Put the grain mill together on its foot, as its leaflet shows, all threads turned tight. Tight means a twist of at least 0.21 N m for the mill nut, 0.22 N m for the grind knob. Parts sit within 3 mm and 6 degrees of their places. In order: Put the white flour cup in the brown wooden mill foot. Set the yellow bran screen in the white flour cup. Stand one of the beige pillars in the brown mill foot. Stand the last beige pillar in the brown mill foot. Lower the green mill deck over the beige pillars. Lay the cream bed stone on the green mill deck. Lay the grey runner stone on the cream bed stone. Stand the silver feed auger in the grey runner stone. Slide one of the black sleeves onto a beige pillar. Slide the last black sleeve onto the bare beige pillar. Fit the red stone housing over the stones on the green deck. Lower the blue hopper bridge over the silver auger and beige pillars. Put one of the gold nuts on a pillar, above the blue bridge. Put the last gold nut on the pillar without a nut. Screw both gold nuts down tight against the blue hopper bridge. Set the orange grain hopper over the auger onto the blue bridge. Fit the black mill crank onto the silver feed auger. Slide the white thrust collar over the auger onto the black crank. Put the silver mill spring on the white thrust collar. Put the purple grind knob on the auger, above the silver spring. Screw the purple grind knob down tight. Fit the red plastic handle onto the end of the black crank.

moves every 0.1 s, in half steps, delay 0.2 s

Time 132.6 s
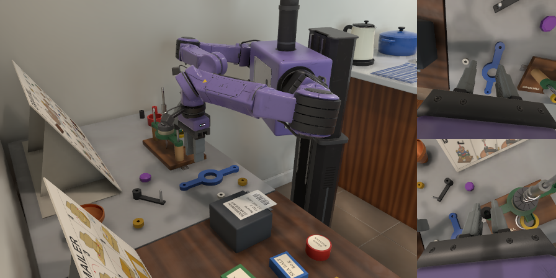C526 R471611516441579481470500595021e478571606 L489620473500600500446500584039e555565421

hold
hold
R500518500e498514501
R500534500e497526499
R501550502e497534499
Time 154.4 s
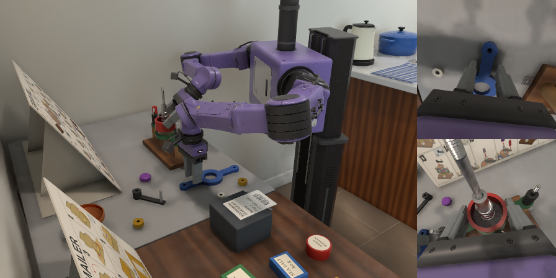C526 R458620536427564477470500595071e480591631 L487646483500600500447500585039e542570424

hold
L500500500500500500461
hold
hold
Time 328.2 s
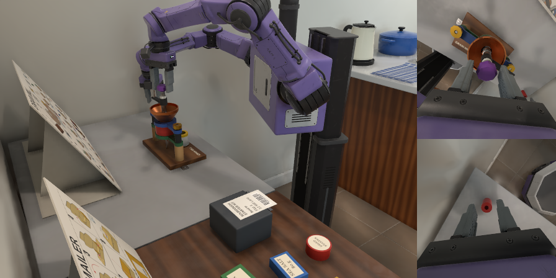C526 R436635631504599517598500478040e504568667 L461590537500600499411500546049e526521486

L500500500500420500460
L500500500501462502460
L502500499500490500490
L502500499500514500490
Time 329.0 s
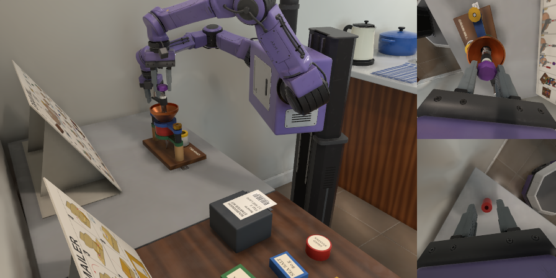C526 R436635631504599517598500478040e504568667 L460590537500600499400500498037e531518494

L502500499500638500500
L502500499500638500500
L502500499500638500500
L500500500499636498500
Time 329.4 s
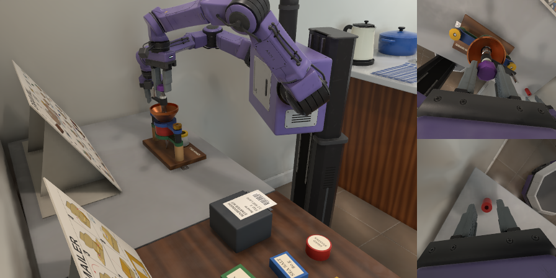C526 R436635631504599517598500478040e504568667 L461590537499600499426500568037e525522485

L500500500499636498500
L500500500499636498500
L500500500500636500500e464550463
L500500500498636501500
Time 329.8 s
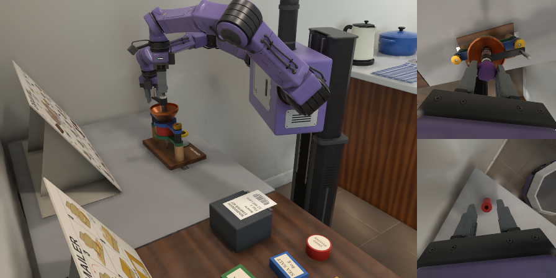C526 R436635631504599517598500478040e504568667 L461590537500600500496500600037e520528477

L500500500498636501500
L500500500498636501500
L500500500498636501500
L500500500500620500500e473548483
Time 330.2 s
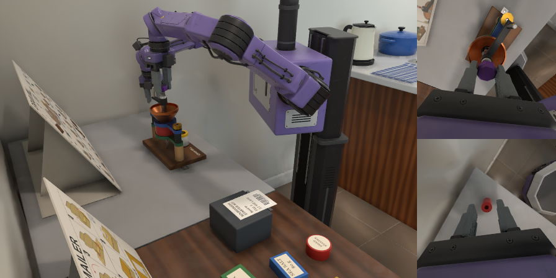C526 R436635631504599517598500478040e504568667 L461590537500600500568500573037e514536472

L500500500500580500500
hold
hold
hold
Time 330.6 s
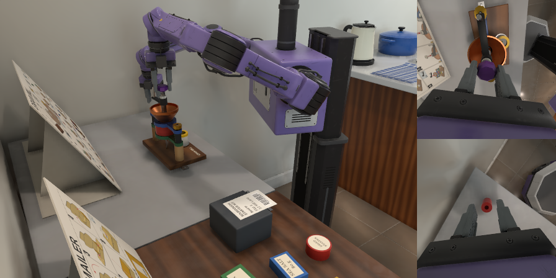C526 R436635631504599517598500478040e504568667 L460590537500600500598500520037e510544469

hold
L500500500500500500513
hold
hold
hold
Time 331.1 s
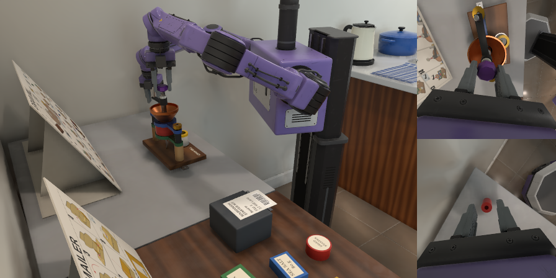C526 R436635631504599517598500478040e504568667 L460590537500600500598500518041e510544469

L502500499500484500500
L503500501500444500500
L501500502500402500500
L501498502500376500500e525454518
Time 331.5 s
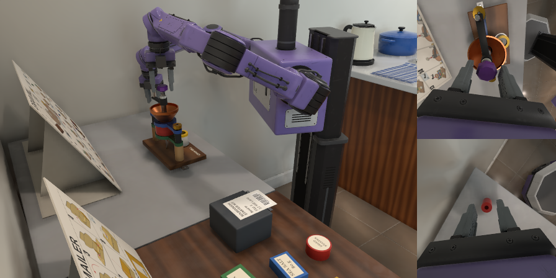C526 R436635631504599517598500478040e504568667 L460590537500600500598500522050e510544469

L500498500500366500500
L500498500501364502500
L500500500501364502500
L500500500501364502500
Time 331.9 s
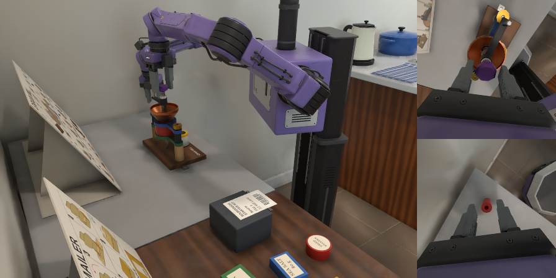C526 R436635631504599517598500478040e504568667 L461590537500600500562500579050e513537472

L500500500502364499500e531458530
L500498500502364499500
L499498498502364499500
L502498499500364500500
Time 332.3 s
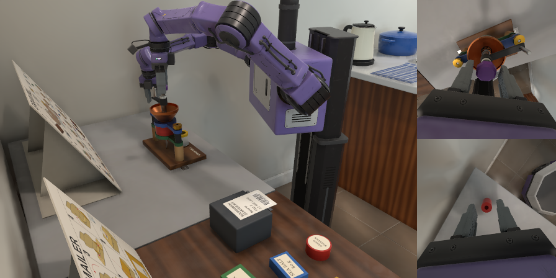C526 R436635631504599517598500478040e504568667 L461590537500600500488500599050e519529477

L502500499500364500500
L502500499500364500500
L500500500500364500500
L500500500500364500500
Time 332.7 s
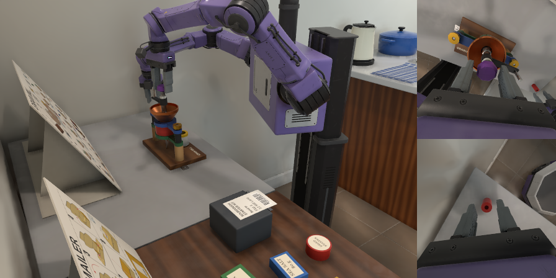C526 R436635631504599517598500478040e504568667 L461590537500600500421500562050e524523484

L500498500500380500460
L500498500500420500460
L502498499500462500463
hold
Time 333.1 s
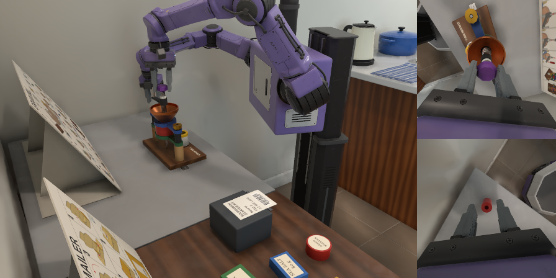C526 R436635631504599517598500478040e504568667 L460590537500600500400500492037e530518493

L502498499500516500500
L502498499500562500500
L502498499500610500500
L502498499500642500500e462528438
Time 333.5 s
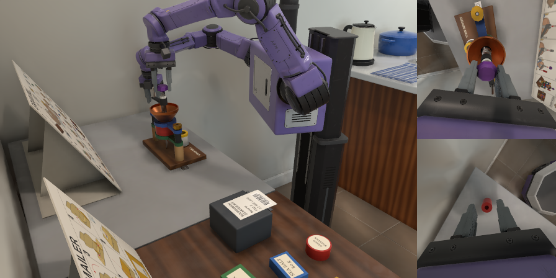C526 R436635631504599517598500478040e504568667 L460590537500600500401500486036e531518494

L502498499500652500500
L502498499500654500500
L502498499500652500500
L502498499500652500500
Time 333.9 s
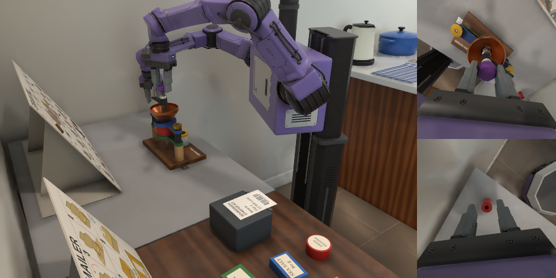C526 R436635631504599517598500478040e504568667 L460590537500600500420500559036e526521486

L500498500499652498500
L500498500497654499500e460554458
L500498500497654499500
L500498500498652501500
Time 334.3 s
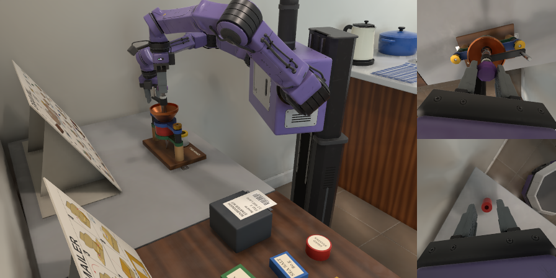C526 R436635631504599517598500478040e504568667 L461591537500600500494500600036e520528477

L500498500500652500500
L500498500500652500500
L500500500500638500500
L500500500500600500500e477542486
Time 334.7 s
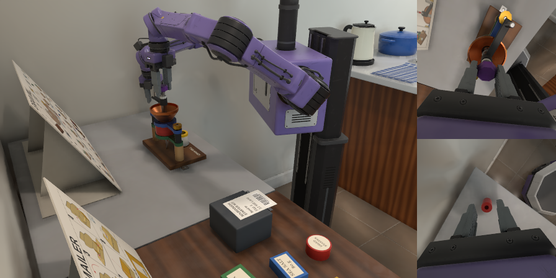C526 R436635631504599517598500478040e504568667 L461591537500600499573501568036e514537472

L500500500500558500500
hold
hold
hold
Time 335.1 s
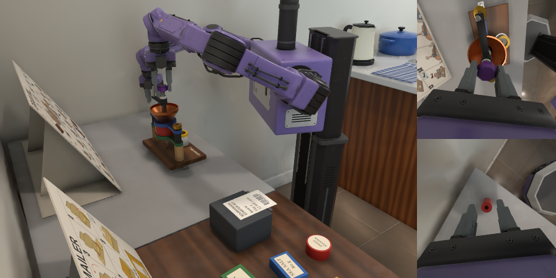C526 R436635631504599517598500478040e504568667 L460591537500600500598500519036e510544469

hold
L500498500500500500513
hold
hold
hold
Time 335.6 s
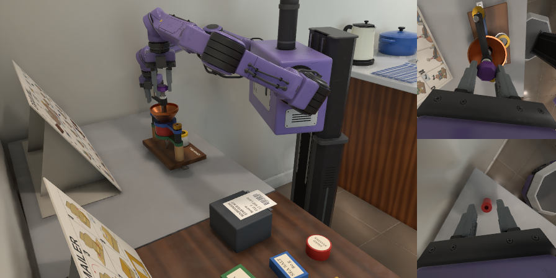C526 R436635631504599517598500478040e504568667 L460591537500600500598500517049e510545469

L503500501500484500500
L503500501500444500500
L502500499502404499500
L500500500502376499500
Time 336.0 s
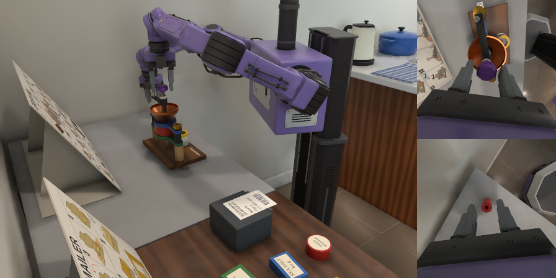C526 R436635631504599517598500478040e504568667 L460590537500600500598500521049e510544469

L500500500502366499500
L500500500500364500500e530454524
L500498500500364500500
L500498500500364500500
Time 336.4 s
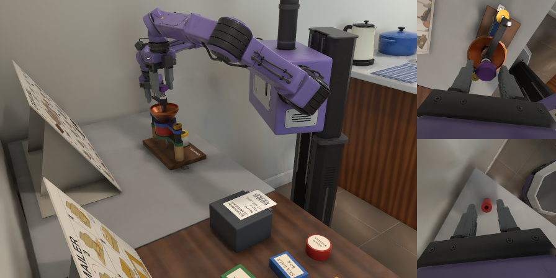C526 R436635631504599517598500478040e504568667 L461591537500600500562500578049e514537472

L500498500501364502500
L500498500500364500500
L502500499500364500500e531460537
L500498500500364500500
